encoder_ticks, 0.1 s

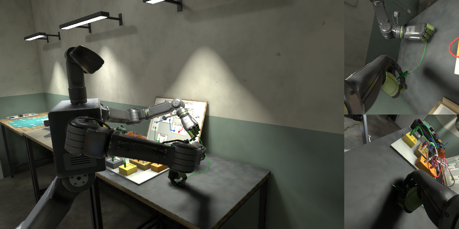R joints 76 19 -99 78 117 -61 -78, 418 10 -4, 0 0 -100, -56 83 0, 0, tips 17 34 106, 19 56 107, 7 43 65, -10 40 59, -21 40 53. L joints 66 40 -53 83 94 -72 -75, 573 156 159, 41 -8 -91, 17 99 -1, 1, tips 19 -34 107, 19 -55 107, 7 -45 63, -10 -43 56, -22 -41 51. Torso joints 396. Base. Camera 107 -959 564, 29 93 -21, 95 -30 -4
2908,2268,925,2937,3377,1352,1162,0,17,34,106,19,56,107,7,43,65,-10,40,59,-21,40,53,2798,2504,1446,2993,3123,1229,1198,1,19,-34,107,19,-55,107,7,-45,63,-10,-43,56,-22,-41,51,396,0,0,2048

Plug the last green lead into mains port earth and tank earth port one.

2926,2280,935,2963,3376,1343,1182,0,18,43,102,20,48,103,7,44,63,-10,41,58,-21,41,52,2807,2516,1460,3023,3111,1245,1233,0,19,-43,103,21,-45,101,7,-44,63,-10,-43,56,-21,-41,51,396,0,0,2048
